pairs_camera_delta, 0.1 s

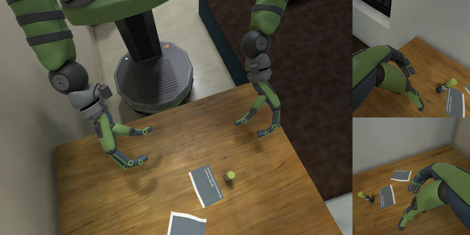R -90 72 538, 70 25 67, -18 97 -18, 70, tips 15 -2 145, 23 83 144, 6 83 144. L 237 31 609, -35 82 46, -89 -44 12, 64, tips 15 -2 145, 23 -80 144, 6 -80 144. Camera 720, -10 -37 -93

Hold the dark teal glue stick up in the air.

R: position x=+35 y=+29 z=+3 rotation rx=-7.0 ry=+4.2 rz=+4.0 grip=+1 thumb thumb_x=+1 thumb_y=+0 thumb_z=+1 index index_x=+0 index_y=+0 index_z=+0 middle middle_x=+0 middle_y=+0 middle_z=+0 | L: position x=-15 y=+45 z=+8 rotation rx=-8.5 ry=+0.7 rz=-1.5 grip=+1 thumb thumb_x=+0 thumb_y=+0 thumb_z=+0 index index_x=+0 index_y=+0 index_z=+1 middle middle_x=+0 middle_y=+0 middle_z=+1
